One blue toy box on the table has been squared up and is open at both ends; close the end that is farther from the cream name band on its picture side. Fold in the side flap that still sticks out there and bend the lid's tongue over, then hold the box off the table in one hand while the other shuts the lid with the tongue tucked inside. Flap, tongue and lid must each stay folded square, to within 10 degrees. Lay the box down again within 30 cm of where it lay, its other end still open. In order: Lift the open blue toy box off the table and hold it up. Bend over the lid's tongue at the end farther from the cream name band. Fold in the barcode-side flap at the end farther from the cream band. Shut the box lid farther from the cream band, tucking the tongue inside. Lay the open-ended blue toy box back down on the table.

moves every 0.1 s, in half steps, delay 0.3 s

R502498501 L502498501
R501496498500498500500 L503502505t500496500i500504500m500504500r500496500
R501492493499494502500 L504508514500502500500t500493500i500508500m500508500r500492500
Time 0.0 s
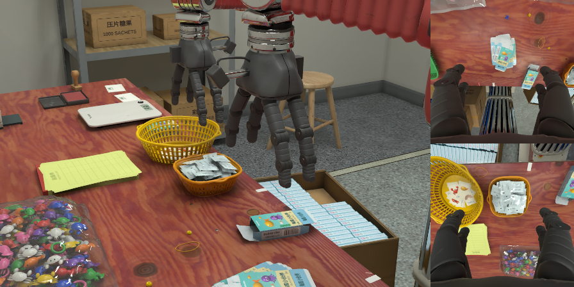C522 R490588523500600500543500410126t518426647i518574647m482574647r482426647e538538588 L518572424500600500456500590126t518574647i518426647m482426647r482574647e583522375

R499486483496488502500 L508520528500504500500t500490500i500510500m500510500r500490500
R495482475493480502500 L512534544500506500500t500490500i500510500m500510500r500490500
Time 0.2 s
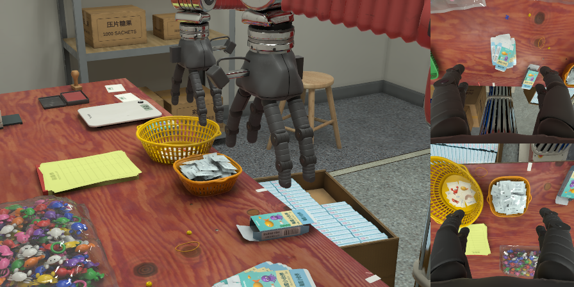C522 R490588523500600500543500410126t518426647i518574647m482574647r482426647e538538588 L518572424500600500456500590126t518574647i518426647m482426647r482574647e583522375

R494478466490474505500 L516548558500506500500t500492500i500510500m500510500r500490500
R494474461489468507500 L517558567500508500500t500494500i500510500m500510500r500490500
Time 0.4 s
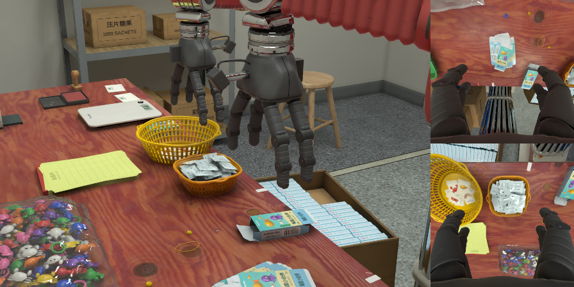C522 R490587521499600499546500411126t518426647i518574647m482574647r482426647e538538588 L518574426500600500457500590120t518568647i518432647m482432647r482568647e582522376

R494472458490466505500 L518560572500508500500t500495500i500511500m500511500r500489500
R492472454490466505500 L519562576500508500500t500494500i500504500m500504500r500496500
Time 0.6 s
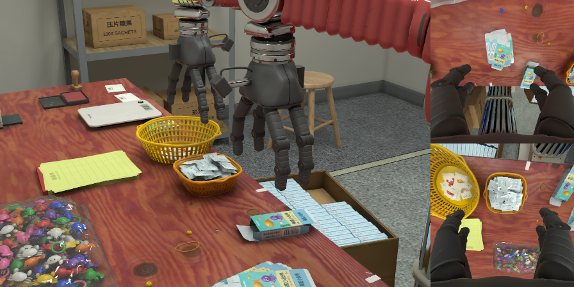C522 R489585518499600496553498415126t518426647i518574647m482574647r482426647e537538587 L519578431500600500459500591107t518561647i518439647m482439647r482561647e581524377

R491474455488466505500 L519560574500510500500t500493500i500504500m500504500r500496500
R492472457488466505500 L521560578502510501500t500500501i500507500m500507500r500493500
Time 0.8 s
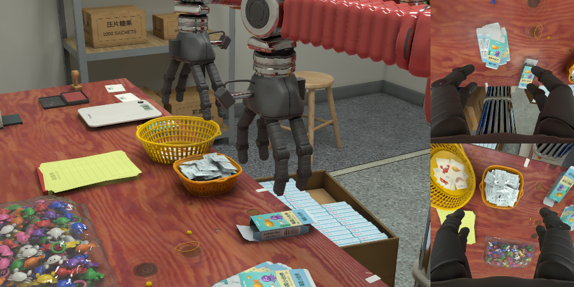C522 R488583514497600492563496423126t518426647i518574647m482574647r482426647e536538586 L521585439501600500462500593096t518557647i518445647m482445647r482555647e580527380

R494470458489466507500 L519560576502510501500t500489500i500525498m500525498r500475498
R493470455489466507500 L519560576502510501500t500501500i500500499m500500499r500500499
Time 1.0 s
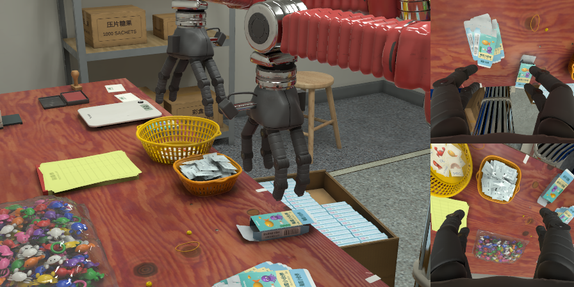C522 R487580509497599489573494431126t518426647i518574647m482574647r482426647e534538583 L523592446501600500465501594089t518554647i518449647m482449647r482551647e577531384

R491472455489466504500 L517558567500508500500t500499499i500493500m500493500r500507500
R491474458489466504500 L515552557499506502500t500499499i500491500m500491500r500509500
